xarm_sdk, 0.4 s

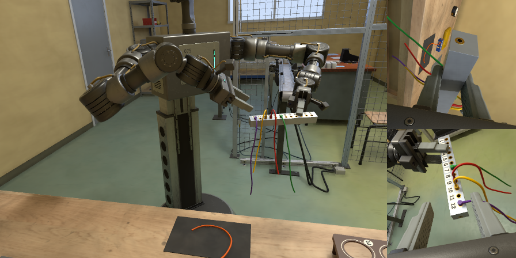R 547 -104 256, 28 79 -55, 81 -50 -31, 50. L 618 66 187, 54 -81 -24, 22 -14 97, 25. Camera 1152 -674 494, -80 48 -36, 54 84 -5
right.set_servo_cartesian([546.6, -103.6, 255.5, -151.0, -50.9, 35.2])
right.set_gripper_position(385)
left.set_servo_cartesian([617.9, 66.0, 186.8, 103.8, 6.0, 35.4])
left.set_gripper_position(192)

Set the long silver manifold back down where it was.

right.set_servo_cartesian([588.8, -37.9, 274.8, -162.0, -32.9, 49.7])
left.set_servo_cartesian([617.2, 66.5, 188.1, 103.3, 6.2, 35.3])
left.set_gripper_position(0)
